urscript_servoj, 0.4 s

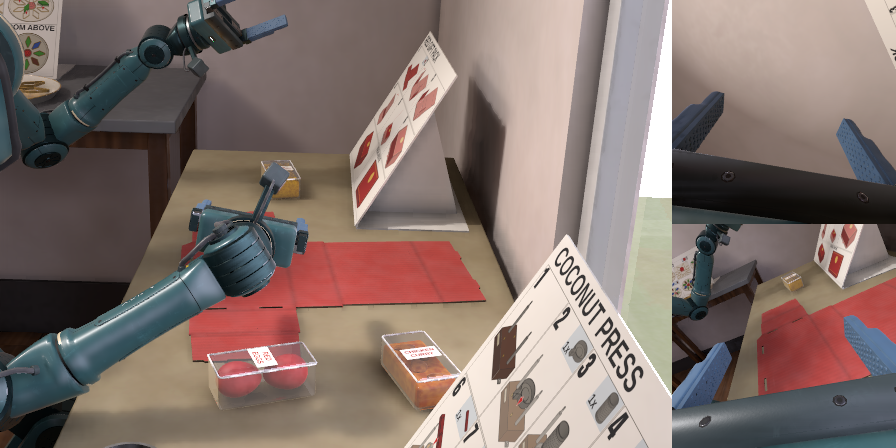R joints 26 31 -4 96 -69 81 -49, 477 -157 147, 11 98 -14, 98 -13 -17, 110. L joints 12 47 12 123 42 -19 54, 520 337 344, 89 -25 39, 45 69 -57, 110. Torso joints 247. Base. Camera 427 -1299 574, 13 93 -35, 99 -12 3
servoj([0.4603, 0.5468, -0.0773, 1.6839, -1.2071, 1.4220, -0.8535]) # right
rq_move(0) # right
servoj([0.2133, 0.8259, 0.2043, 2.1447, 0.7374, -0.3277, 0.9421]) # left
rq_move(0) # left
set_torso([0.247])
set_base([0.000, 0.000, 0.0000])

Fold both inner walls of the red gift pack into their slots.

servoj([0.3343, 0.9603, -0.0347, 2.0681, 0.2305, -0.0148, 0.4106]) # left
set_base([0.000, 0.000, 0.0002])
